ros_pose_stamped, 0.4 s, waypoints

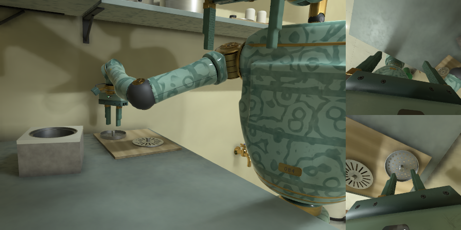R 254 -661 887, 0 -1 -100, 30 -95 1, 38. L 434 -35 1164, 0 0 -100, 0 -100 0, 110. Camera 852 192 1116, -73 -65 -18, -67 74 4
right_pose: {position: {x: 0.2544, y: -0.6614, z: 0.8874}, orientation: {x: 0.988, y: 0.154, z: -0.002, w: 0.004}}
right_gripper: {position: 0.0384}
left_pose: {position: {x: 0.4336, y: -0.0347, z: 1.1640}, orientation: {x: 1.000, y: 0.001, z: 0.000, w: 0.000}}
left_gripper: {position: 0.1100}

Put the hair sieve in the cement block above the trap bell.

right_pose: {position: {x: 0.2590, y: -0.6573, z: 0.8522}, orientation: {x: 0.988, y: 0.154, z: -0.002, w: 0.004}}
left_pose: {position: {x: 0.4336, y: -0.0346, z: 1.1639}, orientation: {x: 1.000, y: 0.001, z: 0.000, w: 0.000}}
